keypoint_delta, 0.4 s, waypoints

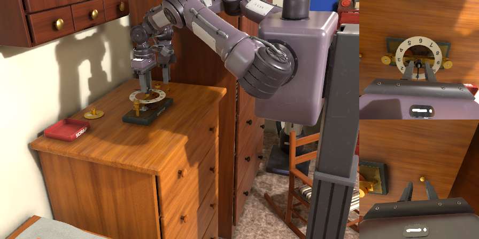R -79 513 1483, 0 100 -1, 17 0 99, 34. L -148 469 1268, 0 100 0, -39 0 -92, 28. Base. Camera 574, -2 43 90, 100 4 0

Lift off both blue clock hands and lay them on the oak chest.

R484433449472501513526500487 L501508499499500500499501500 B500500500
